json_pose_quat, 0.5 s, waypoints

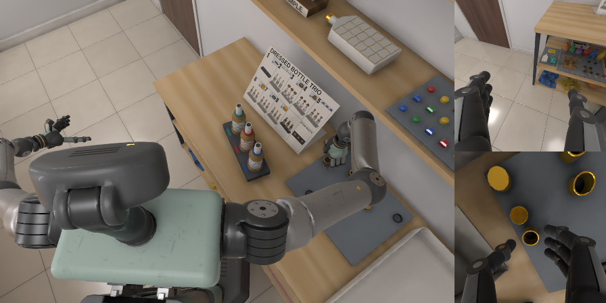R 487 -581 55, 0 -2 -100, -95 -30 0, 48, tips 0 -34 145, 23 32 146, 0 32 147, -23 32 146. L 565 576 92, 69 -46 -56, -58 -81 -6, 126, tips 0 76 145, 23 -74 146, 0 -73 147, -23 -74 147. Base. Camera -25 -183 1155, 43 5 -90, 5 -100 -3
{"right": {"position": [0.487, -0.581, 0.055], "rotation": [0.006, 0.807, -0.591, 0.007], "gripper": 0.048, "thumb": [0.000, -0.034, 0.145], "index": [0.023, 0.032, 0.146], "middle": [0.000, 0.032, 0.147], "ring": [-0.023, 0.032, 0.146]}, "left": {"position": [0.565, 0.576, 0.092], "rotation": [0.118, 0.837, -0.284, 0.452], "gripper": 0.126, "thumb": [0.000, 0.076, 0.145], "index": [0.023, -0.074, 0.146], "middle": [0.000, -0.073, 0.147], "ring": [-0.023, -0.074, 0.147]}, "base": [0.000, 0.000, 0.000]}

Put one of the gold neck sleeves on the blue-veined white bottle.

{"right": {"position": [0.488, -0.582, 0.031], "gripper": 0.026, "thumb": [0.000, -0.024, 0.145], "index": [0.023, 0.023, 0.146], "middle": [0.000, 0.023, 0.147], "ring": [-0.023, 0.023, 0.146]}, "left": {"thumb": [0.000, 0.075, 0.145], "index": [0.023, -0.074, 0.147]}}
